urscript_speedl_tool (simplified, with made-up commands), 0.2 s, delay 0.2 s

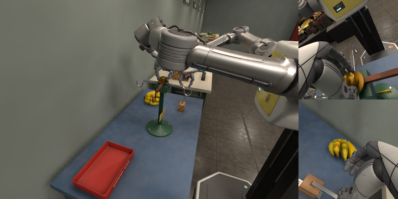R 281 426 1015, 0 100 0, -93 0 37, 36, tips 14 25 134, 26 77 135, 7 77 135, -10 43 71. L 82 277 749, 0 100 -1, -99 0 11, 28, tips 15 -28 134, 25 -72 135, 6 -73 136, -11 -44 71. Base. Camera 616, 1 48 88, 100 -3 0

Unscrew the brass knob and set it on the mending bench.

right: speedl(in_tool([0.000, 0.000, 0.000, 0.00, 0.00, 0.00]), a=5)
right: rq_move(167)
right: set_thumb([0.000, 0.000, 0.000])
right: set_index([0.000, 0.000, 0.000])
right: set_middle([0.000, 0.000, 0.000])
right: set_ring([0.000, 0.000, 0.000])
left: speedl(in_tool([-0.002, -0.001, -0.001, -0.04, 0.00, -1.60]), a=5)
left: rq_move(230)
left: set_thumb([0.001, -0.013, -0.008])
left: set_index([0.000, 0.005, -0.004])
left: set_middle([0.000, 0.008, -0.004])
left: set_ring([0.000, 0.000, -0.009])
set_base([0.000, 0.000, 0.00])
